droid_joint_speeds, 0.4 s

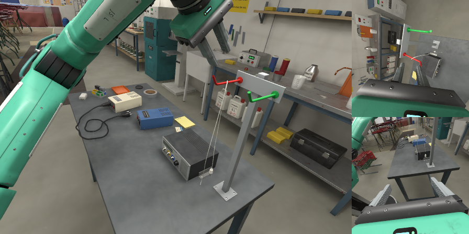R joints 61 27 -28 92 -71 89 -41, 606 -85 212, -12 90 -42, 99 14 1, 110. L joints 134 45 -84 87 -92 100 -44, 608 305 494, 67 7 -74, -74 -9 -67, 32. Torso joints 517. Camera 327 -26 574, 42 75 -51, 89 -45 8

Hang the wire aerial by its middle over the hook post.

[0.00, 0.00, 0.00, -0.01, 0.00, 0.00, 0.00, 0.00, 0.21, 0.20, 0.06, 0.49, 0.24, 0.20, 0.32, 0.35, -0.002]
